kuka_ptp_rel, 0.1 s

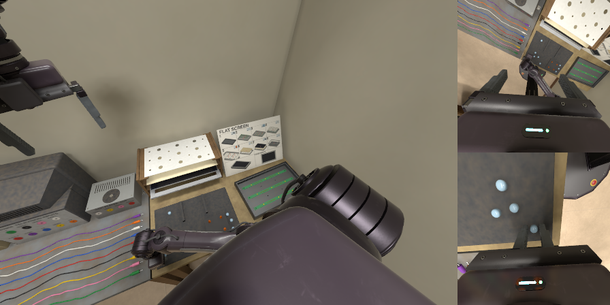R joints 11 -7 -42 67 -10 -79 -16, 396 67 12, 0 0 -100, -93 38 0, 24. L joints 148 -6 -134 68 -77 71 147, 512 25 604, 0 0 -100, 0 -100 0, 110. Torso joints 921. Base. Head -43 47. Camera 114 -54 805, 50 -46 -73, -68 -73 0

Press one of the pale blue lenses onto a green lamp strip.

R: GRIP(0.0)
